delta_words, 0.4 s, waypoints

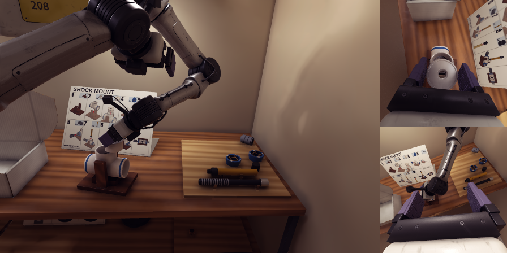R -90 80 543, 14 53 84, 99 0 -16, 94. L -245 340 677, -74 63 21, 28 0 96, 66. Base. Camera 539, 2 39 92, 100 -6 0

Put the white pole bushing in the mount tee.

R right 0 L left 32 down 4 away 9 close 10 B500500500
